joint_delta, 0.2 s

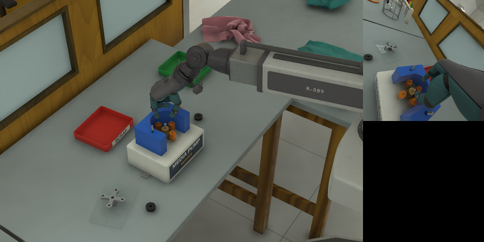R joints -9 86 64 22 -54 -37, 663 167 176, 0 0 -100, 78 62 0, 13, tips 15 26 122, 16 70 123, 6 36 87, -9 31 78, -19 32 71. Torso joints 697. Base. Camera -139 1199 1337, 43 -60 -67, -82 -57 -2

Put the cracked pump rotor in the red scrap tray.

R499489501500511497501t500500500i500500500m499500500r501500500l501500500 B500500500
